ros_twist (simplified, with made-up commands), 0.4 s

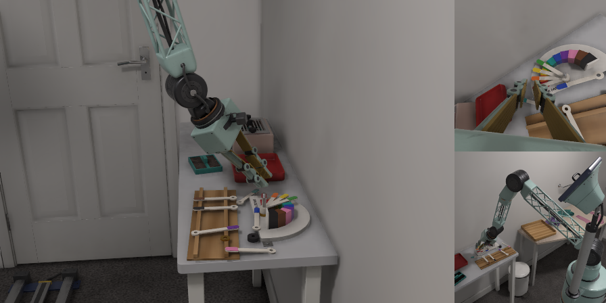R 904 315 83, 57 20 -80, -43 -75 -49, 21. Base. Camera 723 -995 649, 6 93 -35, 100 -8 -2

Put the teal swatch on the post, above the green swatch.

twist: {linear: {x: -0.010, y: 0.028, z: -0.014}, angular: {x: -0.27, y: -0.20, z: 0.62}}
gripper: {position: 0.021}
cmd_vel: {linear: {x: 0.000, y: 0.000}, angular: {z: 0.000}}
